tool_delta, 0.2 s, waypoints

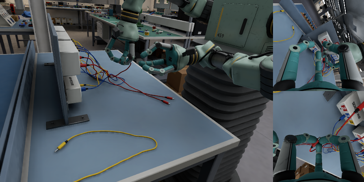R -47 207 619, -16 99 -6, -66 -6 74, 7, tips 0 -14 131, 8 6 131, -9 7 131. L 41 170 543, -95 10 -30, -9 -100 -3, 27, tips 0 21 147, 18 -11 147, -19 -11 147. Base. Camera 384, 4 46 89, 100 -8 0

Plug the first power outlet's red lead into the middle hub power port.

R504512493499503526493t500507495i499494497m501494498 L446499498499500500500i501500500m500500500 B500500500
